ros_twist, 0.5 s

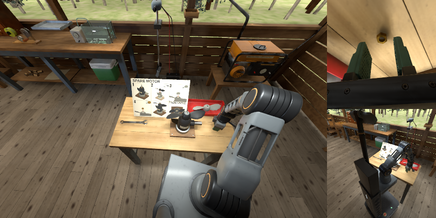R 478 -69 45, 1 0 -100, -98 18 -1, 38. Base. Head 17 53. Camera 11 188 752, 57 18 -80, 29 -96 0

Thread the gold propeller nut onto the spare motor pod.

twist: {linear: {x: 0.000, y: -0.001, z: -0.037}, angular: {x: 0.00, y: 0.00, z: 0.00}}
gripper: {position: 0.028}
cmd_vel: {linear: {x: 0.000, y: 0.000}, angular: {z: 0.000}}
head: {pan: 0.00, tilt: 0.00}
